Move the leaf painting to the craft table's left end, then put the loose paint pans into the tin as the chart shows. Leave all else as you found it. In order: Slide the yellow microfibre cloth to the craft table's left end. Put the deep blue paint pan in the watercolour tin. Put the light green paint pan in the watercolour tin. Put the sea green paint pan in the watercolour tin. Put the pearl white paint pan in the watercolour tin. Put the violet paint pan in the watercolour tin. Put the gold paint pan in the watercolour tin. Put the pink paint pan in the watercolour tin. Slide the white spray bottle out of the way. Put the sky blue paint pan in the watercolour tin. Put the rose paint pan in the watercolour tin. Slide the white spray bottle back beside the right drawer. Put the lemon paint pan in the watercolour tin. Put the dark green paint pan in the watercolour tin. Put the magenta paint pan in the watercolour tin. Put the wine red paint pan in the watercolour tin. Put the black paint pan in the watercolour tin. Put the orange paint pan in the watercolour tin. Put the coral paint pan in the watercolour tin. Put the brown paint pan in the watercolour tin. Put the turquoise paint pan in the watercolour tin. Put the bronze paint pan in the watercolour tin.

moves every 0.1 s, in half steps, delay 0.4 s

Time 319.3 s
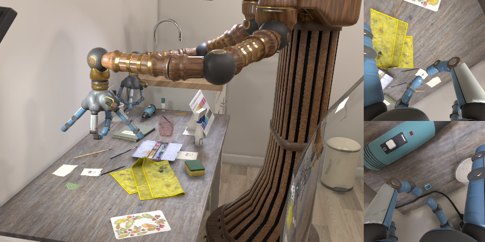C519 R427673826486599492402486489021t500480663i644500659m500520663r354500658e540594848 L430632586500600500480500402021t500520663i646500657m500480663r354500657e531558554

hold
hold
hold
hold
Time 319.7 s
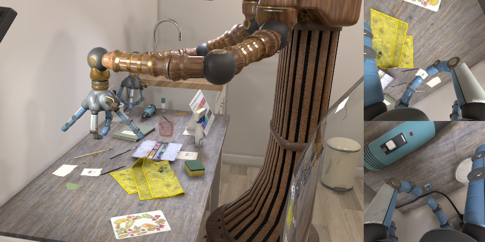C519 R427673826486599492402485489021t500480663i644500659m500520663r354500658e540594848 L430632586500600500480500402021t500520663i646500657m500480663r354500657e531558554

R504498498
hold
R503498501
hold
R502502499
R499516498e488500492
R497534497e483504485
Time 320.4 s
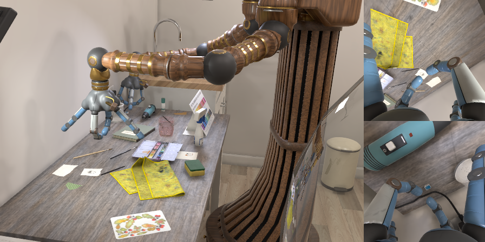C519 R427673826486599492402485489021t500480663i644500659m500520663r354500658e540594848 L431632586500600500480500402021t500520663i646500657m500480663r354500657e531558554

R485538495
R478536494
R482530493
R492522492
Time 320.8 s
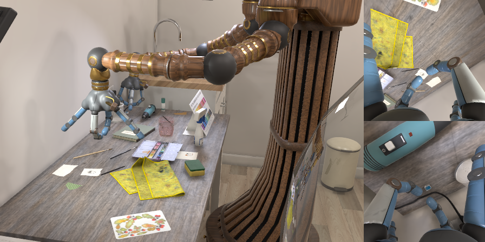C519 R427675825486599492402485489021t500480663i644500659m500520663r354500658e539594848 L431632586500600500480500402021t500520663i646500657m500480663r354500657e531558554

R500510494
hold
hold
hold
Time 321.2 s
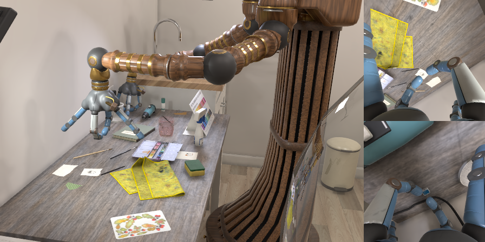C519 R423683824487599492402486489021t500480663i644500659m500520663r354500658e535596843 L430632586500600500480500402021t500520663i646500657m500480663r354500657e531558554

Rt500503500i502500498m500497500
Rt500505500m500494500
Rt500505500
Rt500505500m500494500
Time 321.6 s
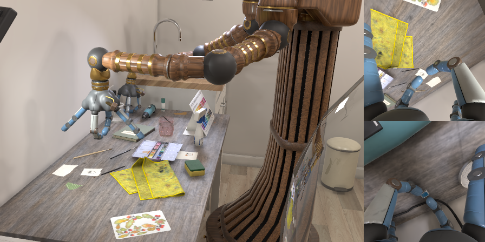C519 R422684823486599492402485489021t500480663i644500659m500520663r354500658e535597842 L431632586500600500480500402021t500520663i646500657m500480663r354500657e531558554

Rt500505500m500494500
Rt500501499m500498498
Rt500501498i501500499m500497497r503500503
Ri499500500r505500504
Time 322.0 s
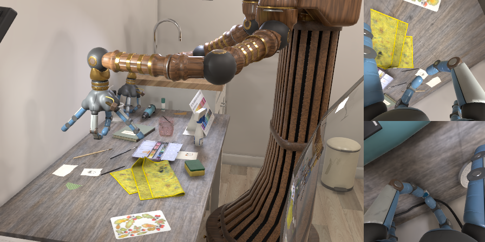C519 R422684823486599492402485489012t500484663i643500660m500516663r354500658e535597842 L431632586500600500480500402021t500520663i646500657m500480663r354500657e531558554

Ri499500501r506500505
Rr506500504
hold
R503498501
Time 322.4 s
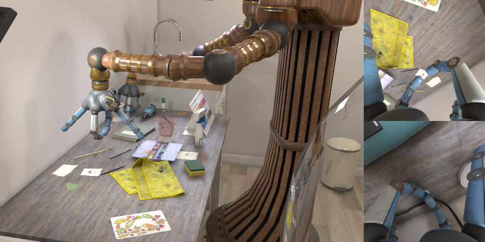C519 R422684823486599492402485489009t500486663i643500660m500515664r355500658e535597842 L431632586500600500480500402021t500520663i646500657m500480663r354500657e531558554

R503494501i499500500r502500502
R506486500
R521470498
R541456494i497500502r502500501
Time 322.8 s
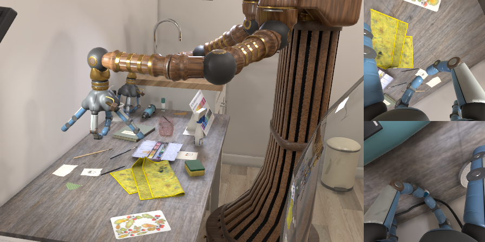C519 R422684823486599492402485489009t500485663i641500662m500514664r361500662e535596842 L431632586500600500480500402021t500520663i646500657m500480663r354500657e531558554

R557442476500498500500e538492534
R566438457499492498500e536488533
R567448433500476496500e519488520
R562462415501460493500e503490507
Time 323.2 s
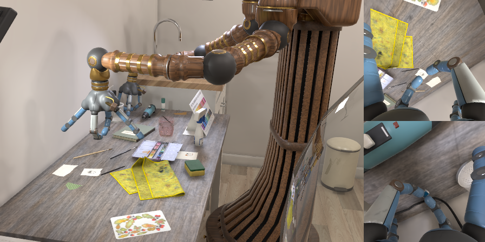C519 R425680823486599493402485489009t500485663i640500662m500514663r362500664e537596844 L430632586500600500480500402021t500520663i646500657m500480663r354500657e531558554

R559476403501450493500e487488499
R557486400501446493500
R558502402501454493500
R559518408502466495500
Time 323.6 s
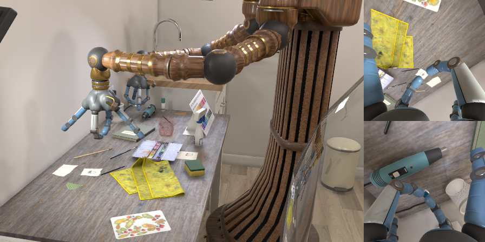C519 R439668811487599492404486476009t500485663i637500664m500514663r364500665e546594852 L431631586500600500480500402021t500520663i646500657m500480663r354500657e531558554

R550540422501480497500e489522479
R539558444499490498500
R519560473
R504552494
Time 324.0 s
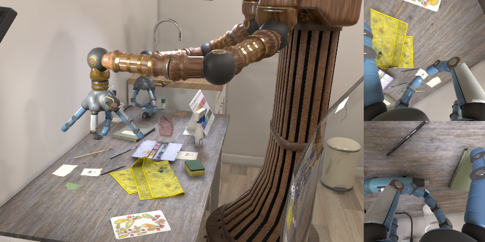C519 R451667790494599491418490444009t500485663i637500665m500514663r364500665e545594852 L430632586500600500480500402021t500520663i646500657m500480663r354500657e530558554

R499534503
R501520502
R502510499
R503506501
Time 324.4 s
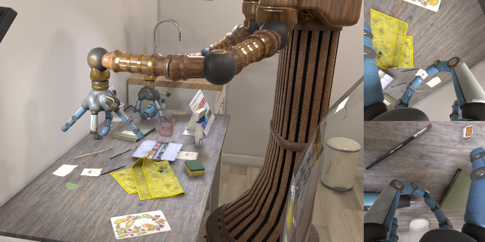C519 R457679780496600491422491438009t500485663i637500665m500514663r364500665e545600848 L431632586500600500480500402021t500520663i646500657m500480663r354500657e530558554

R503504501
R501504502
hold
hold
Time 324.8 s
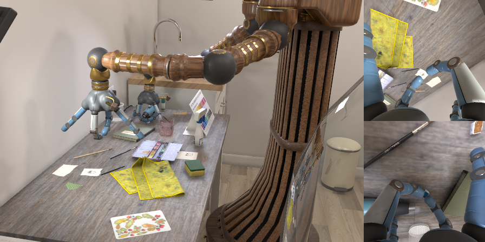C519 R457683780496599491422491439009t500485663i637500665m500514663r364500665e545602846 L431632586500600500480500402021t500520663i646500657m500480663r354500657e530558554

hold
Rm500499499
R503498501t500499500m500499500
Rm500501500
Rt500498500m500502500
Rt500495500i503500498m500506500r497500498
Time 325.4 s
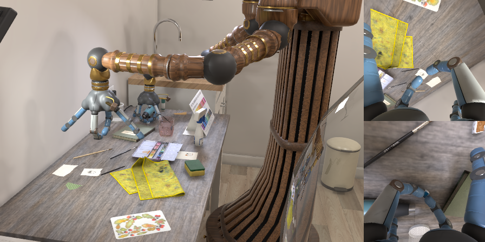C519 R457684780496599491422491439009t500485663i637500665m500514663r364500665e546603846 L431632586500600500480500402021t500520663i646500657m500480663r354500657e530558554

Ri506500496r494500496
Ri507500495r493500495
Ri505500496m500502500r494500495
R503492501r496500497
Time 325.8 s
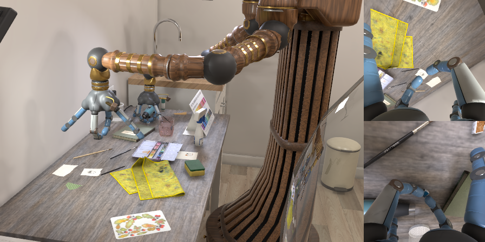C519 R457684780496599491422491439012t500484663i637500664m500515663r364500665e546603846 L431632586500600500480500402021t500520663i646500657m500480663r354500657e530558554

R503482501
R500470500503500497500i501500499r499500499e481480501
R500460500506500493500e467472499
R498458501508500492500e464470496
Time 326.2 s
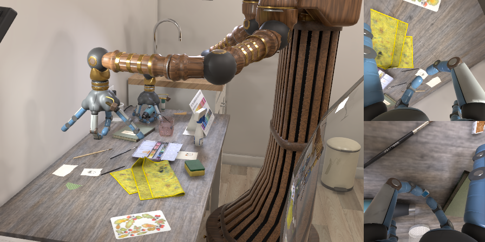C519 R457684780496599491422491439020t500480663i645500659m500520663r356500659e546603846 L431632586500600500480500402021t500520663i646500657m500480663r354500657e530558554

R494460507508500492500i502500498
R494470507506500493500
R498486505
hold
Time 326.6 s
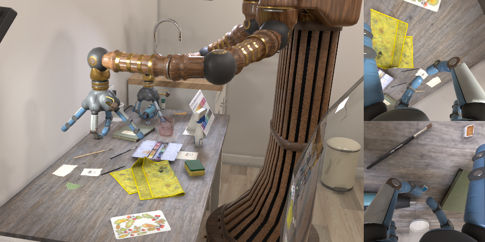C519 R457677780499600494421495439021t500480663i644500659m500520663r355500658e543599847 L431632586500600500480500402021t500520663i646500657m500480663r354500657e530558554

hold
hold
hold
hold
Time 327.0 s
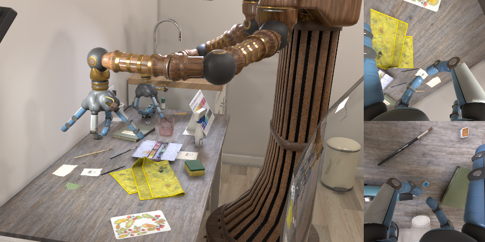C519 R456672781502600497421500439021t500480663i644500659m500520663r354500658e538594846 L431632586500600500480500402021t500520663i646500657m500480663r354500657e530558554

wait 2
R506516498500498500500
R508534494500496500500
R508542492501496502500
R507540495501496502500
R506534498
R503524501
R503512501
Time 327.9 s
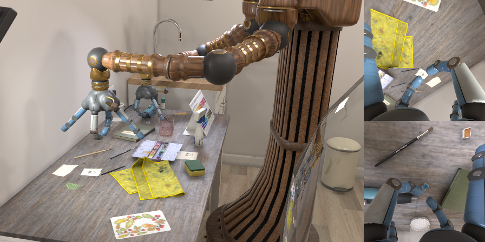C519 R457676780503600497422500437021t500480663i644500659m500520663r354500658e538596845 L431632586500600500480500402021t500520663i646500657m500480663r354500657e531558554

hold
hold
Rt500503500i502500498m500497500
Rt500505500m500494500
